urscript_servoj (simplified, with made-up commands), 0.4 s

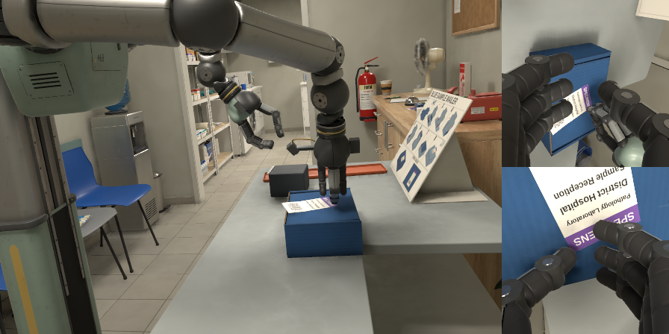R joints 82 20 -99 70 -64 6 55, 613 -52 105, 1 27 -96, 8 96 27, 14, tips 0 -17 145, 23 15 146, 0 15 146, -23 16 147. L joints 109 27 -125 136 -67 -44 11, 487 129 214, 62 -5 -78, 78 -7 62, 21, tips 0 20 145, 23 -18 147, 0 -18 147, -23 -18 147. Torso joints 835. Base. Camera 500 -980 393, -7 97 -22, 99 5 -10
right: servoj([1.4241, 0.3411, -1.7272, 1.2138, -1.1100, 0.1034, 0.9656])
right: rq_move(226)
right: set_thumb([0.000, -0.017, 0.145])
right: set_index([0.023, 0.015, 0.146])
right: set_middle([0.000, 0.015, 0.146])
right: set_ring([-0.023, 0.016, 0.147])
left: servoj([1.9073, 0.4657, -2.1823, 2.3770, -1.1633, -0.7645, 0.1911])
left: rq_move(214)
left: set_thumb([0.000, 0.020, 0.145])
left: set_index([0.023, -0.018, 0.147])
left: set_middle([0.000, -0.018, 0.147])
left: set_ring([-0.023, -0.018, 0.147])
set_torso([0.835])
set_base([0.000, 0.000, 0.0000])

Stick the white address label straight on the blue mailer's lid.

right: servoj([1.5026, 0.1103, -1.9055, 1.0527, -1.2410, 0.1118, 1.0555])
right: rq_move(223)
right: set_thumb([0.000, -0.018, 0.145])
right: set_index([0.023, 0.016, 0.146])
right: set_middle([0.000, 0.016, 0.146])
left: servoj([1.9062, 0.4620, -2.1821, 2.3764, -1.1652, -0.7653, 0.1950])
left: set_thumb([0.000, 0.021, 0.145])
left: set_index([0.023, -0.019, 0.147])
left: set_middle([0.000, -0.019, 0.147])
left: set_ring([-0.023, -0.017, 0.147])
set_base([0.000, 0.000, -0.0004])
